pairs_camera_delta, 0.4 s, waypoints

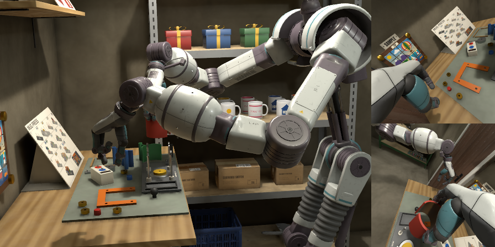R -113 -41 1708, 2 98 22, -29 21 -93, 86, tips 22 4 154, 34 112 155, 9 109 155. L -235 113 1401, 3 98 22, 93 5 -36, 14, tips 21 -34 153, 23 -83 155, 9 -54 92. Base. Camera 623, -3 -98 -22

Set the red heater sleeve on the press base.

R: position x=-3 y=+108 z=+92 rotation rx=-0.8 ry=-20.0 rz=-4.6 grip=-15 thumb thumb_x=+0 thumb_y=+13 thumb_z=+1 index index_x=+0 index_y=-4 index_z=+1 middle middle_x=+0 middle_y=-10 middle_z=-1 | L: position x=+0 y=+0 z=+0 grip=-1 thumb thumb_x=+0 thumb_y=+0 thumb_z=+0 index index_x=+0 index_y=+0 index_z=+0 middle middle_x=+0 middle_y=+0 middle_z=+0 | base forward=+0 left=+0 turn_left=+0.0
